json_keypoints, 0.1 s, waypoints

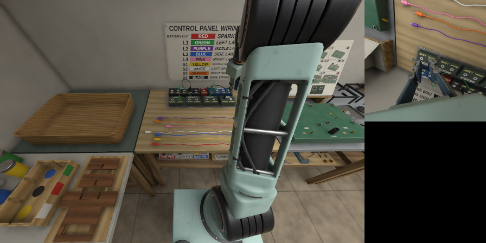R 576 -158 168, 24 -22 -94, -48 82 -31, 21. Base. Camera -2 134 564, 65 0 -76, -1 -100 0
{"arm": {"points": [546.3, -131.2, 281.7, 585.3, -174.5, 174.8, 565.8, -140.8, 161.9]}, "base": [0.0, 0.0, 0.000]}

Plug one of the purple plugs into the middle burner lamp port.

{"arm": {"points": [535.4, -134.9, 264.5, 564.0, -191.1, 160.4, 536.8, -163.9, 146.3]}, "base": [-0.3, 0.3, 0.000]}
